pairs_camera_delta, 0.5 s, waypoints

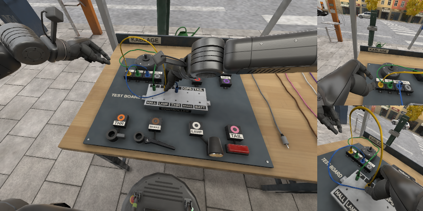R 30 -74 478, -24 58 78, -14 -81 57, 0, tips 16 38 124, 16 59 125, 7 46 63, -10 43 56, -22 42 51. L -203 -180 481, 67 30 68, 22 80 -56, 2, tips 15 -35 124, 16 -59 126, 6 -43 74, -10 -40 66, -21 -39 59. Base. Camera 418, -2 -57 -82

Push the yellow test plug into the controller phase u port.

R: position x=+0 y=-1 z=-1 rotation rx=+0.0 ry=+0.2 rz=-0.1 thumb thumb_x=+4 thumb_y=+35 thumb_z=-18 index index_x=+7 index_y=-34 index_z=-19 middle middle_x=+0 middle_y=-1 middle_z=+0 ring ring_x=+0 ring_y=+0 ring_z=+1 little little_x=+1 little_y=-1 little_z=+0 | L: position x=+0 y=-1 z=+1 grip=+1 thumb thumb_x=+0 thumb_y=+0 thumb_z=+0 index index_x=+0 index_y=+0 index_z=+0 middle middle_x=+0 middle_y=+0 middle_z=+0 ring ring_x=+0 ring_y=+0 ring_z=+0 little little_x=+0 little_y=+0 little_z=+0 | base forward=+0 left=+0 turn_left=+0.0
